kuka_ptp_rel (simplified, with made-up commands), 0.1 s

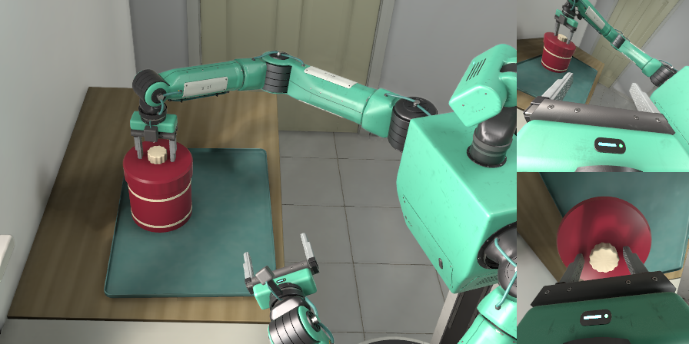R joints 88 55 -77 73 -95 100 130, 673 -474 1098, 0 0 -100, -92 38 0, 75. L joints 40 17 -18 110 -73 78 -17, 515 25 1216, -17 -98 -8, -93 13 34, 110. Torso joints 687. Base. Camera 838 826 2169, -25 -71 -66, -95 30 4

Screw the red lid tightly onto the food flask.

R: PTP_REL {A1 0.07, A2 -0.02, A3 0.03, A4 0.05, A5 0.02, A6 0.09, A7 0.06}
R: GRIP(83.5)
L: PTP_REL {A1 -0.02, A2 0.01, A3 0.00, A4 0.05, A5 -0.01, A6 -0.01, A7 0.02}
